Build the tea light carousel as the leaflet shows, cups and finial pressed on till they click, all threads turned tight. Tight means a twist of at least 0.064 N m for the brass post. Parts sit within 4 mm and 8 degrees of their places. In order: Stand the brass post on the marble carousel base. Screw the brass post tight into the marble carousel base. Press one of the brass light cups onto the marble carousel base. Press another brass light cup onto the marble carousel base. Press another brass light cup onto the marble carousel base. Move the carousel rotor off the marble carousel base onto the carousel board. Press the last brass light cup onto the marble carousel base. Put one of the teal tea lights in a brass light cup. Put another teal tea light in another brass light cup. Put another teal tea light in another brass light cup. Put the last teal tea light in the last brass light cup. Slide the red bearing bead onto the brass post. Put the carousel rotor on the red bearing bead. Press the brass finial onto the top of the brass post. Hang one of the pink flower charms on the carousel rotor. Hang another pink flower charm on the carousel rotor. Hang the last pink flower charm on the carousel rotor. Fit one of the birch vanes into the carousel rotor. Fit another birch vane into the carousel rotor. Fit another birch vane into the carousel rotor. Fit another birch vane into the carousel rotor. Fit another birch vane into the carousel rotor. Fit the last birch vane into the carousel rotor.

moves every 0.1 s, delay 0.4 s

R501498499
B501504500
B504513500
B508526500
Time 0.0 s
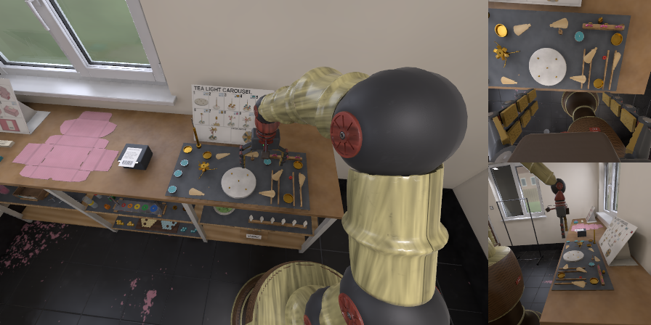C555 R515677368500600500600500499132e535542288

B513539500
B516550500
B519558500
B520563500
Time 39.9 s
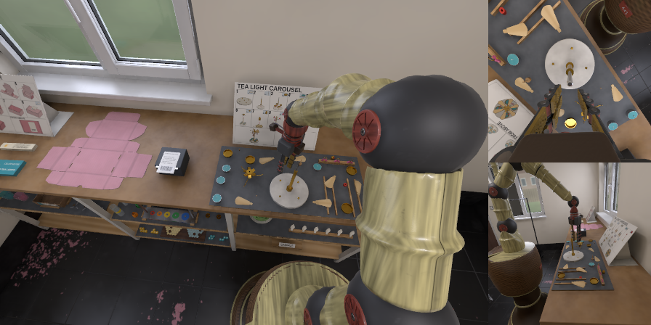C555 R535683371500600500438500422036e541546291

R462510534501446501500
R465511531501449501500
R475513523501456501500
R486515513501465501500
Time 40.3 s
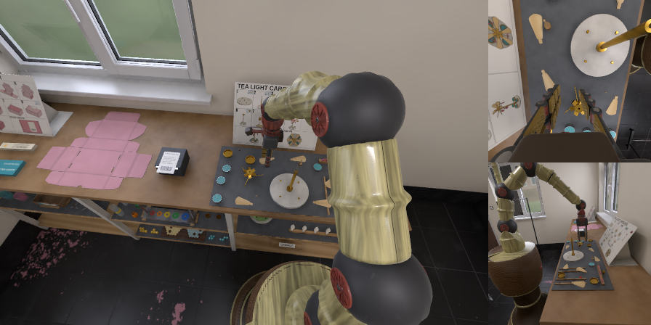C555 R519691385501600499507499400045e534555305

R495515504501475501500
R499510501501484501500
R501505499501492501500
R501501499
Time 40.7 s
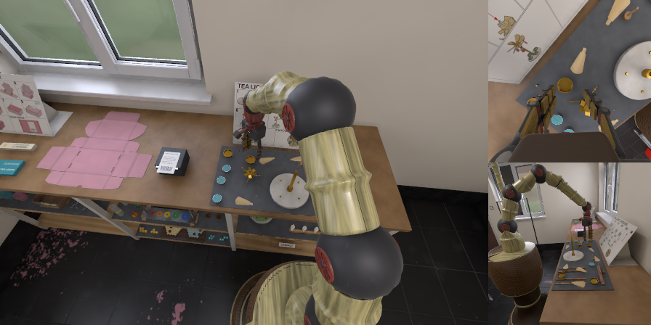C555 R506696398501600499569499428061e527564315

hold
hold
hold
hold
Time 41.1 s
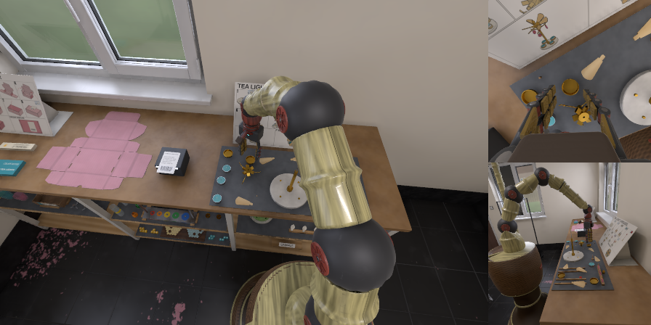C555 R504701399500600500585500448061e526567318

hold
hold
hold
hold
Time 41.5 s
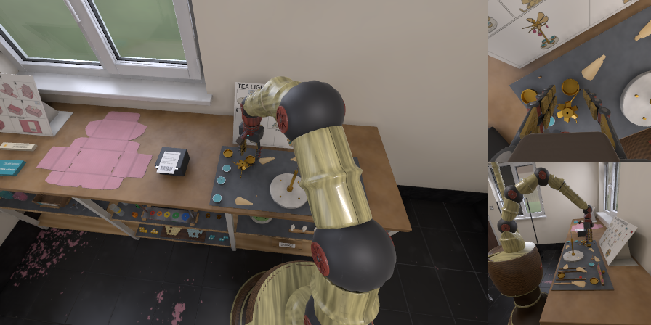C555 R504701399500600500585500448061e526567318

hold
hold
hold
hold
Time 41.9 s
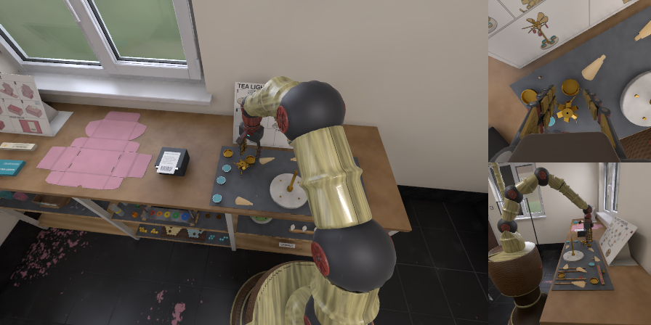C555 R504701399500600500585500448061e526567318

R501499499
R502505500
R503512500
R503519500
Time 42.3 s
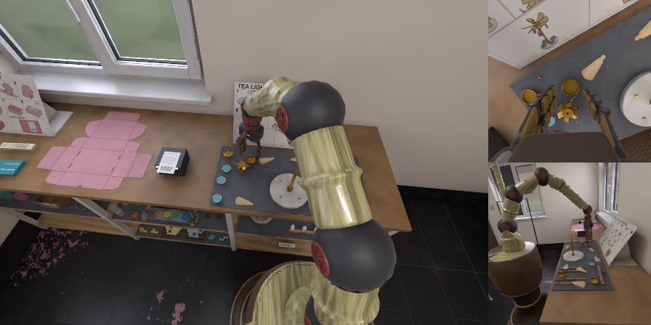C555 R504701399500600500585500448061e526567318

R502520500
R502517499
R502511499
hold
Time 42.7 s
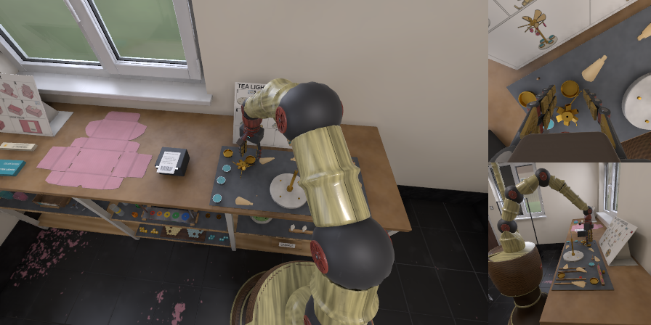C555 R505705400500600500585500448061e526568320

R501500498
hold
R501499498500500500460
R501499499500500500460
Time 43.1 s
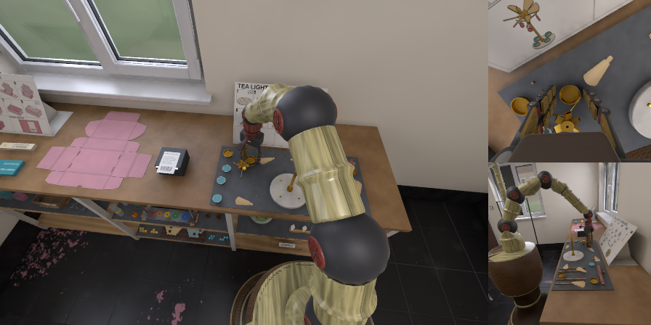C555 R505711399500600500585500448061e525572322

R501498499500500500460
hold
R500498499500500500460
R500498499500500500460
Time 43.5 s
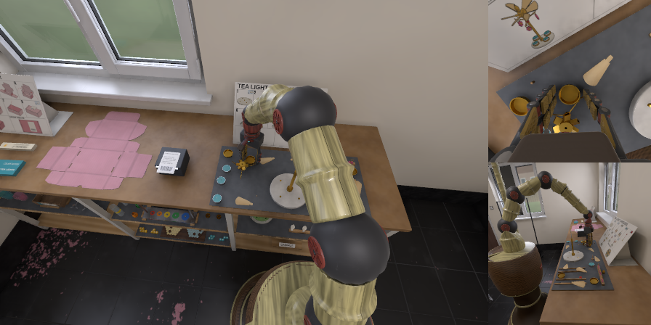C555 R505712399500600500585500448061e525572322

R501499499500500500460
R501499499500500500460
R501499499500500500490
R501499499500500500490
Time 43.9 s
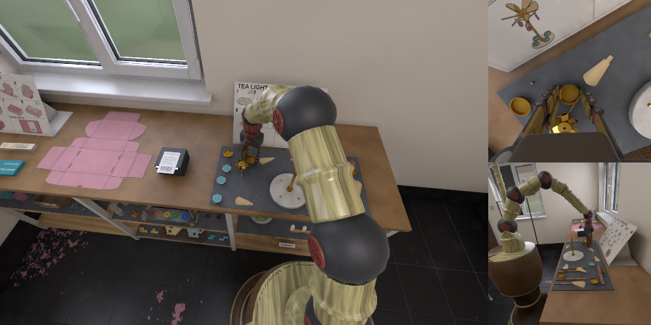C555 R505711400500600500585500448045e525572323

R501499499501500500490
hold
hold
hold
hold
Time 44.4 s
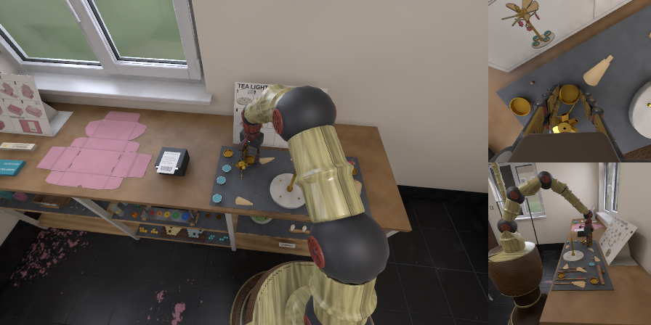C555 R505711400500600500585500448044e525573323

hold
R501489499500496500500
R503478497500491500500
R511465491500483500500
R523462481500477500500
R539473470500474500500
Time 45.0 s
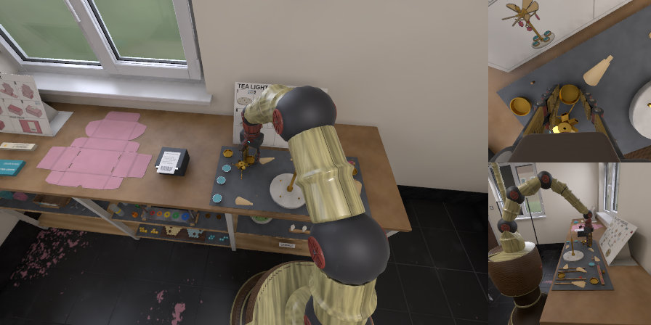C555 R505711400500600500586500448044e525572323

R550490460499474500500
R554503456499476499500
R551507458500480499500
R541510463500487499500
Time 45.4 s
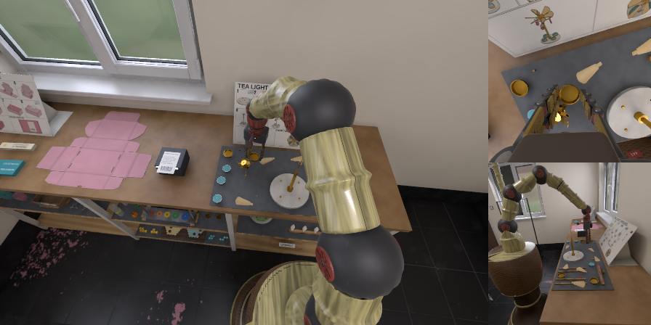C555 R511699395500600501596500472044e528564316

R530512468499493499500
R519510478
R512508485
R506503493
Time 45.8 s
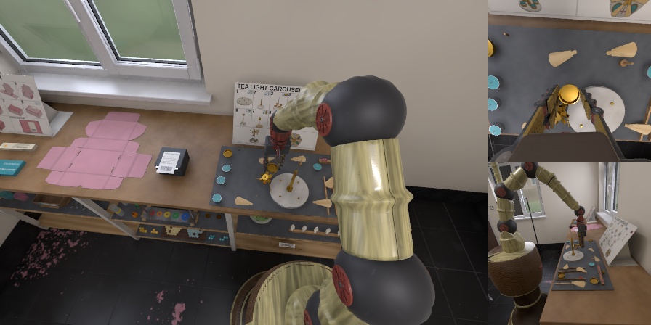C555 R530701379499600501600501502044e537556306

R503501496
hold
hold
hold
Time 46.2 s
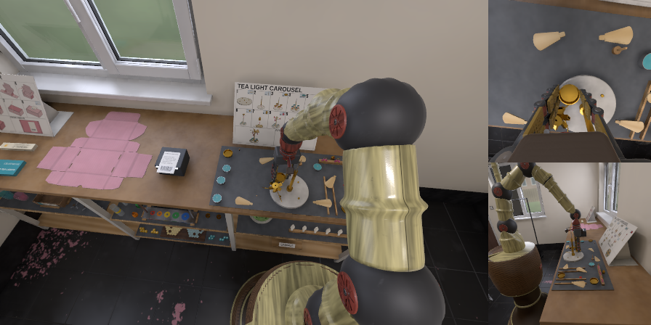C555 R537704371499600500600501506044e542555303

R502501499
R503502499
R503504500
R503504499
R502504499
R501505498
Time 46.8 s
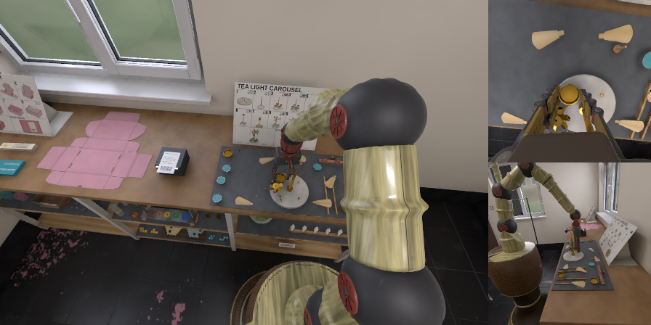C555 R537705371499600500600501505044e542555303

R501507498
R501506498
R500497499500500500500
hold
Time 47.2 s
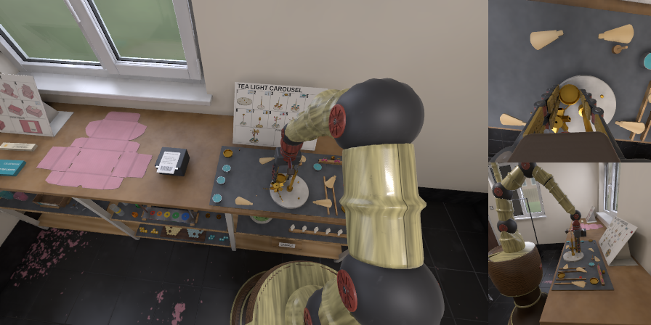C555 R538706371499600500600501505044e542556304

hold
hold
R501498499
hold
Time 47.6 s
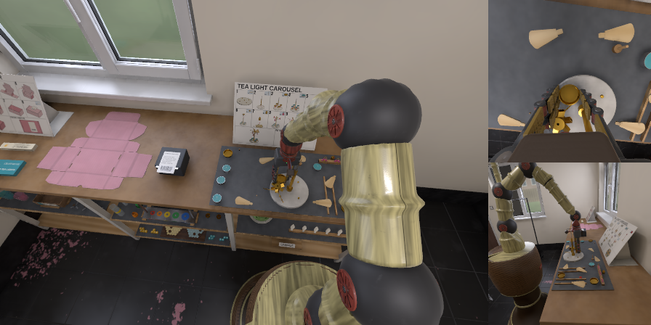C555 R538706371500600500600500506044e542556304

hold
R501497499
R501496499
hold
